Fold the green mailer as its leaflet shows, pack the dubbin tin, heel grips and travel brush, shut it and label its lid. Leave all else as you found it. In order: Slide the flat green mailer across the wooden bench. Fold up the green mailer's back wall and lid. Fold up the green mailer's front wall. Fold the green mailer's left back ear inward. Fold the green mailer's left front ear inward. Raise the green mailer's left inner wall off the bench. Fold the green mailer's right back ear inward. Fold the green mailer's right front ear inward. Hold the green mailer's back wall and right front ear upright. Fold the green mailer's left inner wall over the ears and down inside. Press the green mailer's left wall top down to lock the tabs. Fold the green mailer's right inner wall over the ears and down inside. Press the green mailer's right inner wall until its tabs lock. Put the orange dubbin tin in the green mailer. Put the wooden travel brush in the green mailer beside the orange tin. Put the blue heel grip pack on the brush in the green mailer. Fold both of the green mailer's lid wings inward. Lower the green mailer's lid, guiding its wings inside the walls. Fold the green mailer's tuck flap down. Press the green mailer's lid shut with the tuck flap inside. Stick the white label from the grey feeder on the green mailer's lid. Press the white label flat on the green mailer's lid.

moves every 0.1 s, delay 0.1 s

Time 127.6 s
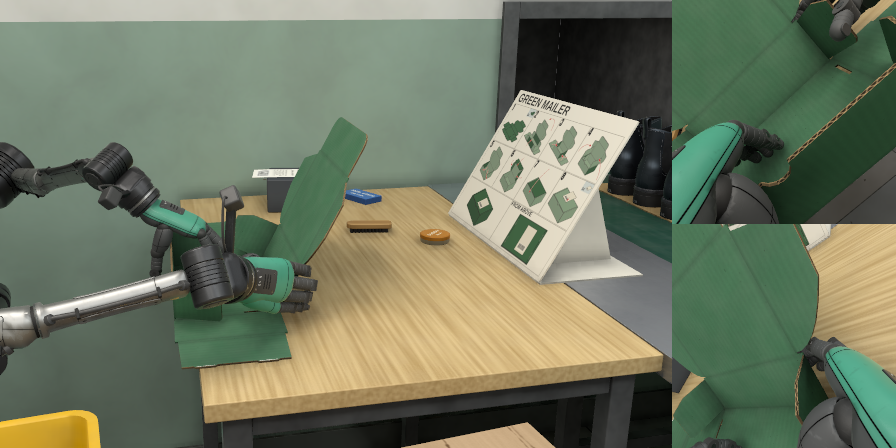C517 R470602519468528590593525525096t516479617i521621613m504623613r487626609l470622588e384588439 L440614546508600501401508492096t516508623i521394624m504394625r488394622l472395602e346583595

R494500499
R494500499501500500500t500498499 Lm500503501
R494501499
R494500499501500499500i499499501
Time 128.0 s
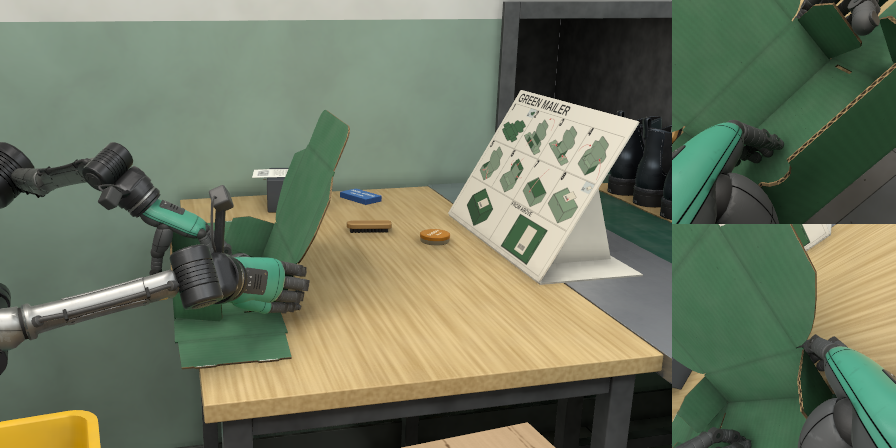C517 R467602518468528591593525525096t515468611i522628610m504626612r487626609l470622588e381588438 L440614546508600501401508492096t516508623i521394624m504394625r488394622l472395602e346583595

R495499499501500499500i499498501
R496500499i499497501
R499501500
Ri500498501
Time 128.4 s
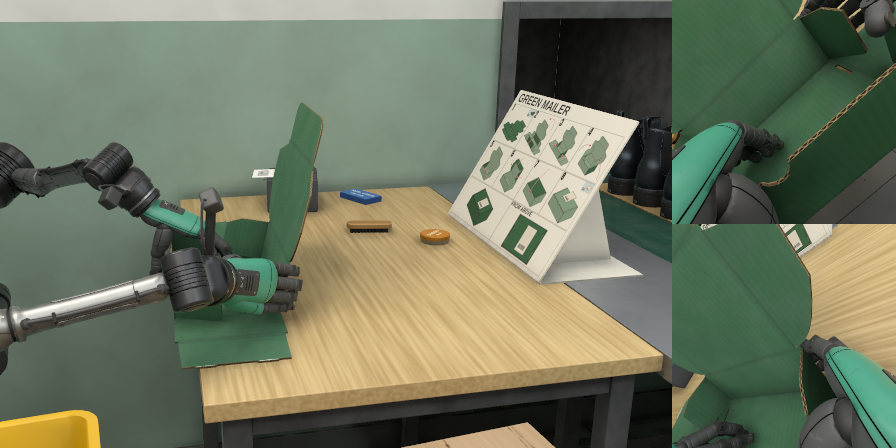C517 R464602518469527591594524525096t515468610i521627610m504626612r487626609l470622588e378589437 L440614546508600501401508492096t516508623i521394624m504394625r488394622l472395602e346583595

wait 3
Ri499498502
Lm501503501
hold
hold
